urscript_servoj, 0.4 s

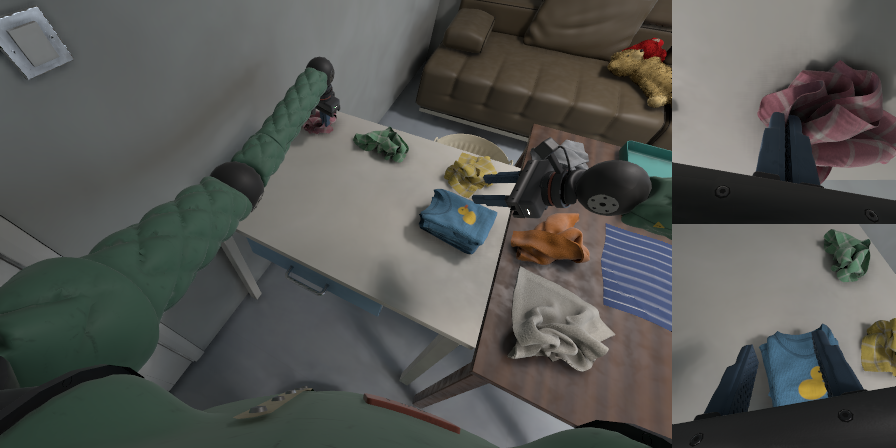R joints 53 81 -70 134 -111 29 -10, 609 -275 984, 51 61 -61, 85 -48 23, 50. L joints 57 4 -28 43 25 -83 -17, 1081 136 800, 21 -3 -98, 53 84 9, 2. Torso joints 710. Base. Head 6 53. Camera 137 2 1460, 59 6 -81, 10 -100 0
servoj([0.9172, 1.4189, -1.2190, 2.3467, -1.9450, 0.5131, -0.1785]) # right
rq_move(140) # right
servoj([0.9996, 0.0766, -0.4960, 0.7565, 0.4278, -1.4513, -0.2989]) # left
rq_move(250) # left
set_torso([0.710])
set_base([0.000, 0.000, 0.0000])
set_head([0.0985, 0.9294])

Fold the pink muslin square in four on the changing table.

servoj([0.8737, 1.3977, -1.2557, 2.3184, -2.0274, 0.4650, -0.1575]) # right
servoj([0.9989, 0.0773, -0.5014, 0.7516, 0.4318, -1.4446, -0.2981]) # left
rq_move(255) # left
set_torso([0.748])
set_base([0.000, 0.000, 0.0001])
